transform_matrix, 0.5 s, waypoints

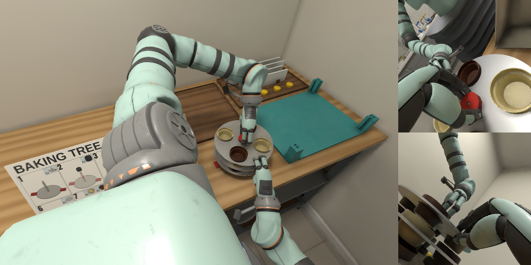R 311 300 105, 42 81 -40, 19 36 91, 0, tips 12 33 105, 18 45 105, 3 46 105. L 318 393 121, 0 0 -100, 40 92 0, 28, tips 15 -19 104, 17 -59 105, 3 -60 105. Base. Head 67 48. Camera 35 76 612, 24 61 -76, 92 -39 -2
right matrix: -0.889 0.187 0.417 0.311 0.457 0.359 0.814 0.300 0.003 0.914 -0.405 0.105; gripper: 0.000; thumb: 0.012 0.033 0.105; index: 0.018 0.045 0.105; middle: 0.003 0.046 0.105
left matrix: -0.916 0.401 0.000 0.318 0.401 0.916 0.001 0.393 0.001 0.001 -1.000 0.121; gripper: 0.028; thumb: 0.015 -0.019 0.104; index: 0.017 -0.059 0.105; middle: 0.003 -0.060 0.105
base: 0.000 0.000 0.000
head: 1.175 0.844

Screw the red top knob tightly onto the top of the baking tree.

right matrix: -0.882 0.194 0.429 0.309 0.471 0.357 0.807 0.299 0.003 0.914 -0.406 0.105; thumb: 0.014 0.052 0.098; index: 0.017 0.036 0.101; middle: 0.003 0.042 0.103
left matrix: -0.773 0.634 -0.001 0.318 0.634 0.773 -0.001 0.392 0.000 -0.002 -1.000 0.115; gripper: 0.012; thumb: 0.016 -0.057 0.087; index: 0.017 -0.034 0.096; middle: 0.003 -0.045 0.100
